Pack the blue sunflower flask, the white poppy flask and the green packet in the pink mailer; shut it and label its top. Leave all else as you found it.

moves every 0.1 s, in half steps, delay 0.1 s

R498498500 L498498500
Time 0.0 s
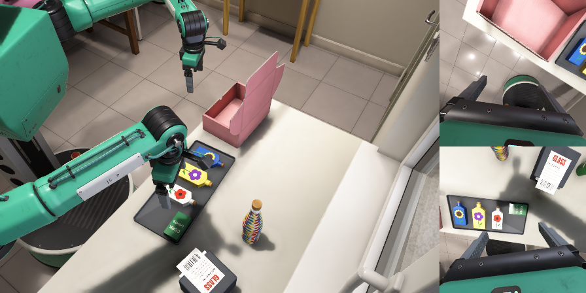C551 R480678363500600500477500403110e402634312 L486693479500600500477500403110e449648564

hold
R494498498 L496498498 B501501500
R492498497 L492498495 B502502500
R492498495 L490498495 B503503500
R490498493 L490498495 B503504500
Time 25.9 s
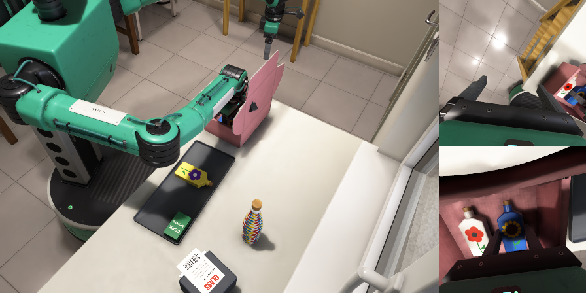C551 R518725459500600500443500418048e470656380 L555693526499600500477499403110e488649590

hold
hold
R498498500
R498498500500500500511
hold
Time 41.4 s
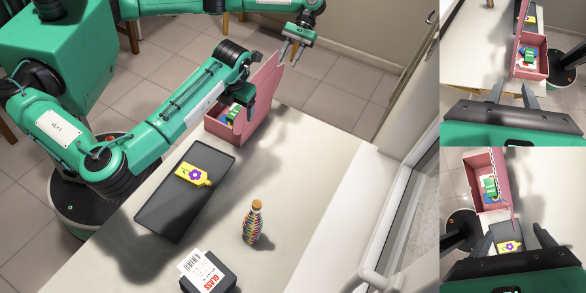C551 R519672424511598518583501444087e450640349 L566684493461574445418499557041e502659558

hold
R498498502
hold
R498498502
hold
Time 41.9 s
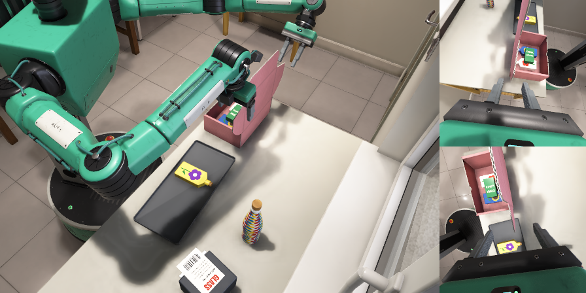C551 R519672424511598518583501444087e450640349 L566684493461574445417499556041e502659558

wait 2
R502510502500500500460 L493504491500498498477
R508522505500498500460 L489510485
R508526505500498500460 L487514481
R504526504500500500460 L485514481
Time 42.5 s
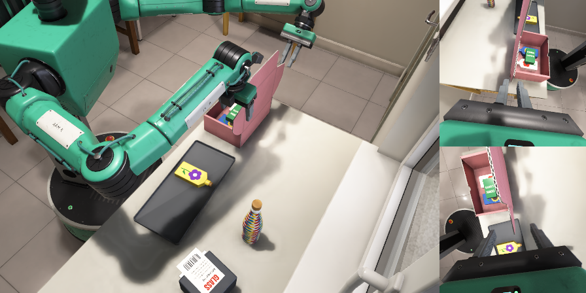C551 R520674425511598518583501444064e451642350 L565686491463575445417499556018e502660559

R502526504500500500471 L485514481
R500524504e504508502 L485512483e502506496
R500522504 L487512485e500506496
R500520504 L487510487e500504498
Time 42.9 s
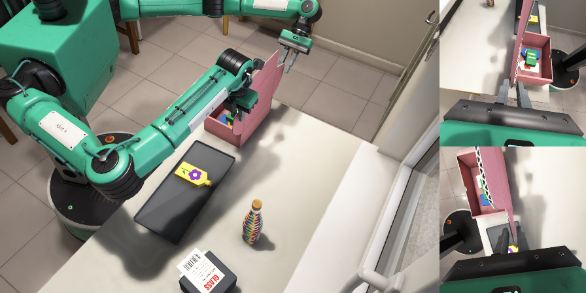C551 R521680426510598518583501445017e452644350 L563689487462575445417499556018e501662560

R500514502 L491506491e502502494
Le503504490
hold
hold
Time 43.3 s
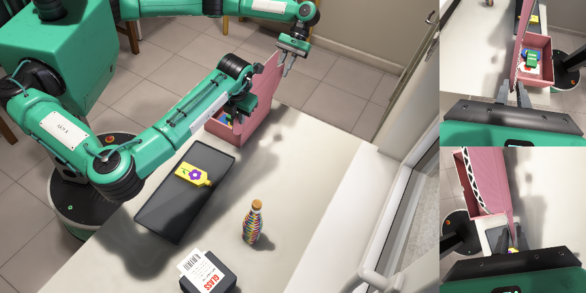C551 R522683426511598518583501445017e452645350 L561691485462575445417499556018e501663561

R498498500500500500496 L498496500500500500496
hold
R498498500500500500497 L498496500500500500496
hold
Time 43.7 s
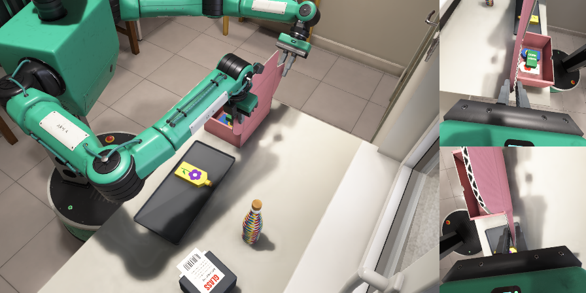C551 R522683426510598518583501445013e452645350 L561691485462575445417499556014e501663560

R498498500500500500497 L496498500500500500497
hold
R498498500500500498497 L498498500500500500497
L498498500
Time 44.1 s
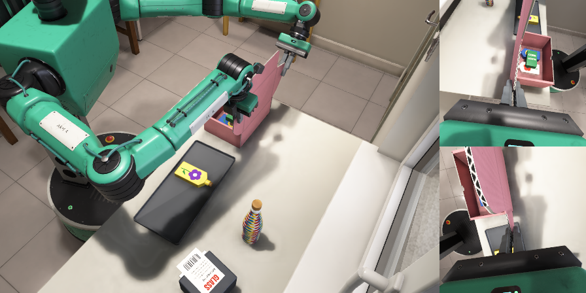C551 R522683426510598518583501445002e452645350 L561691485462574445417499556003e501663560

R496498502500504500500 L496498500500496500500
R492498505500522498500 L490498505500478498500
R485498511498540498500 L483498509500460498500
R485498515500550498506 L477500510500450498506
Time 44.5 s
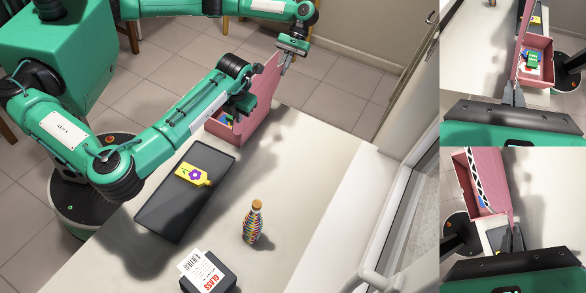C551 R521683427513598516577500436002e452644350 L560691486469575441411500546002e498666570

R485498515500552500500 L478498506500448500500e464508582
R489498515500552500500 L478500503500450500500
R491498515500552500500e509482515 L478500501500450500500
R491498515500552500500e511482517 L478500501502450500500
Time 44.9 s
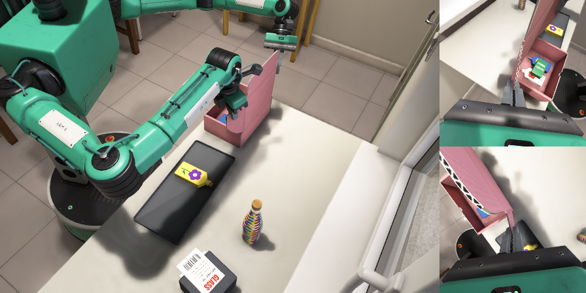C551 R518683430518598510547500412002e452642351 L556690487494574433401500510002e490667586

R493498518500552500500 L476500498502450502500
R495498518500552500500 L478500497502448502500
R497498518500552500500 L478500495502448500500
R497498518500552498500 L480500493502450500500
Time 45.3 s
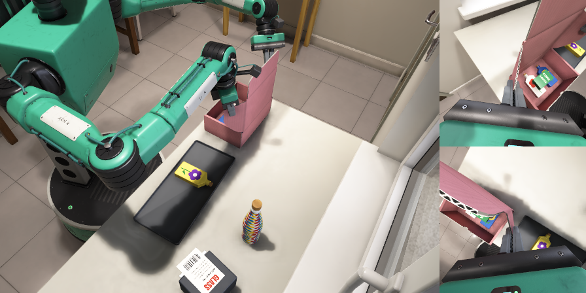C551 R517683434521598502511500401002e455639356 L551690487519574436404500472003e484665595

R497498518498550498500 L480502493500450500500
R497500520496550494500e518482531 L478504493498448496500
R495500522497550490500 L478506493494448494500
R492504524493548483500 L478508495491452489500
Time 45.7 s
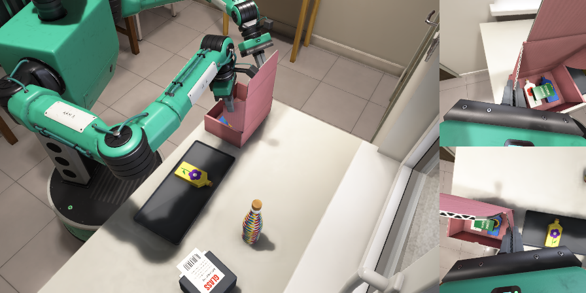C551 R517684438523597493473499404002e459636362 L547691485543572445421501439003e482664598

R488508523492544477500 L478512497487454485500
R482512523486536469500 L478518501479462479500
R476518522482526463500 L478522505476470470500
R472524522479516458500e519484547 L481528509472480464500
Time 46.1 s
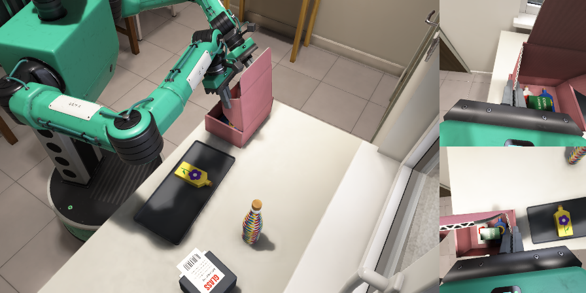C551 R514687444536590477447500415002e463633370 L542694484567557452442500419003e479672600

R471528518475508456500e520486553 L483530513472488462500
R473530514475504460500e522494556 L487530513476494462500
R477526510478502464500e521500552 L489528511480496467500
R486516503487500479500 L496518506489496481500
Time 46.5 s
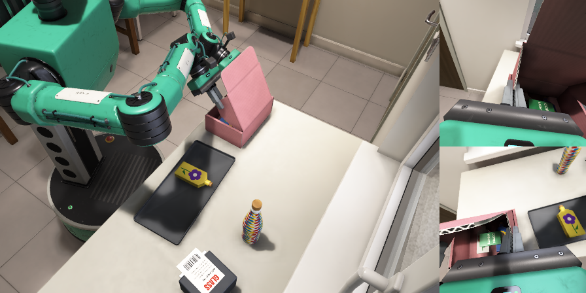C551 R509693448558571460443501418002e467631381 L537700486581526447446497416003e469687605

L500508504498496494500
hold
R496496498500502496500
hold
